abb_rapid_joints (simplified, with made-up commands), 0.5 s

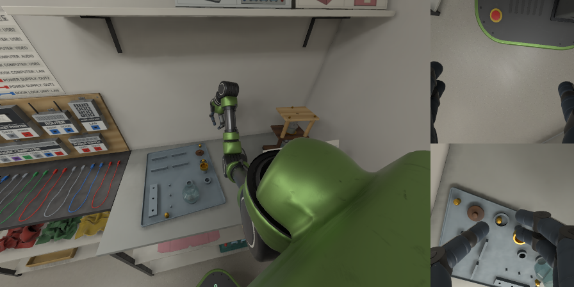R joints 41 49 92 24 -106 156, 567 -590 1024, 0 -1 -100, -100 6 0, 30, tips 0 -24 145, 12 23 147, -12 23 147. L joints 0 -55 130 0 -108 0, 74 220 619, 12 0 -99, -99 0 -12, 126, tips 0 75 145, 12 -74 147, -12 -74 147. Torso joints 478. Base. Head -47 41. Camera 89 -63 1492, 52 -55 -65, -73 -68 0
T_ROB_R: MoveAbsJ [41.2,49.3,92.4,24.0,-106.4,156.1], v10, fine, tool0;
T_ROB_R: g_MoveTo 29.7;
T_ROB_R: Set_thumb [0.0,-23.9,145.5];
T_ROB_R: Set_index [11.5,23.2,146.5];
T_ROB_R: Set_middle [-11.5,22.6,146.6];
T_ROB_L: MoveAbsJ [-0.4,-54.9,130.0,0.0,-107.9,0.2], v10, fine, tool0;
T_ROB_L: g_MoveTo 126.1;
T_ROB_L: Set_thumb [0.0,75.2,145.4];
T_ROB_L: Set_index [11.5,-74.1,146.5];
T_ROB_L: Set_middle [-11.5,-74.1,146.5];
Set_torso [477.7];
Set_base [0.0,0.0,0.0];
Set_head [-46.8,40.7];

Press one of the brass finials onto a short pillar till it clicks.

T_ROB_R: MoveAbsJ [32.7,37.2,97.5,24.6,-100.5,152.4], v300, fine, tool0;
T_ROB_R: g_MoveTo 30.3;
T_ROB_R: Set_thumb [0.0,-24.2,145.6];
T_ROB_R: Set_index [11.5,23.5,146.6];
T_ROB_R: Set_middle [-11.5,23.0,146.7];
T_ROB_L: MoveAbsJ [-0.5,-54.9,130.0,0.1,-107.9,0.3], v10, fine, tool0;
Set_base [-0.1,0.2,0.0];
